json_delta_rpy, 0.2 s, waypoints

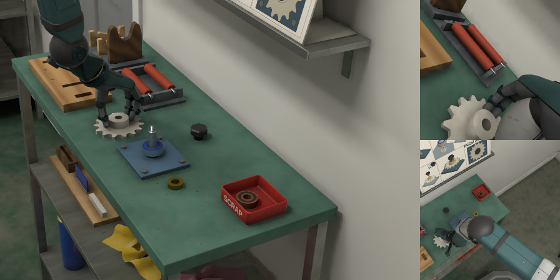R 573 207 26, 2 1 -100, 94 35 3, 44, tips 15 17 124, 24 76 125, 6 77 125. Camera 244 -1117 789, 33 79 -52, 93 -37 3

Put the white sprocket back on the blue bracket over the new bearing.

{"arm": {"position": {"x": 0.0, "y": 0.0, "z": 0.1}, "grip": 0.24, "thumb": {"thumb_x": -0.1, "thumb_y": 9.5, "thumb_z": -0.1}, "index": {"index_x": 0.0, "index_y": -6.1, "index_z": 0.0}, "middle": {"middle_x": 0.0, "middle_y": -6.3, "middle_z": 0.0}}}
